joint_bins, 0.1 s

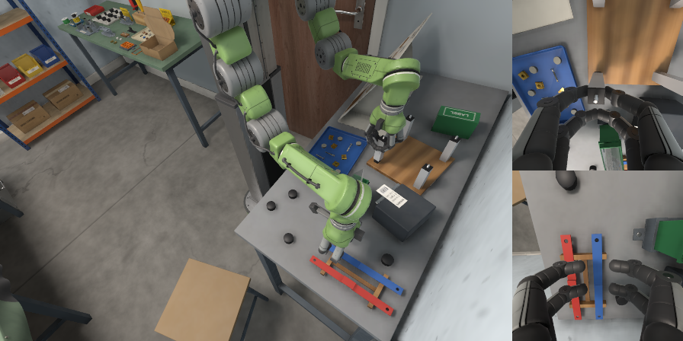R joints 16 4 21 79 132 131 24, 483 -316 76, 0 0 -100, -3 100 0, 30, tips 18 -23 131, 18 23 131, -18 23 131, -18 -23 130. L joints -26 -13 44 78 124 143 -39, 418 29 122, -2 0 -100, 99 -16 -2, 14, tips 18 13 145, 18 -17 145, -18 -4 141, -18 5 141. Torso joints 809. Base. Camera 601 -597 817, -51 36 -78, 74 65 -18

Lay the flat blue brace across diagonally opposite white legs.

128 131 121 124 136 115 135 60 128 128 128 128 128 128 128 128 128 128 128 128 128 129 125 128 130 125 130 1 128 128 128 128 128 128 128 128 128 128 128 128 128 128 128 128
